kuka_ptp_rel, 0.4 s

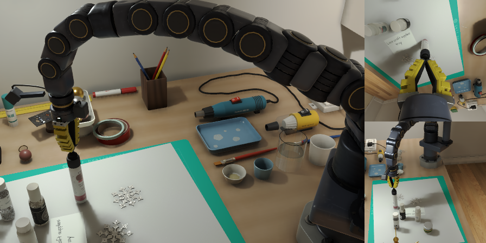R joints -32 22 12 8 -10 26 -3, 534 145 920, 1 0 -100, 26 -97 0, 0. Camera 35 642 1440, 36 -73 -58, -89 -45 0

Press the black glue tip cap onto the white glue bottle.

PTP_REL {A1 0.01, A2 0.08, A3 0.03, A4 0.08, A5 0.06, A6 -0.18, A7 -0.01}
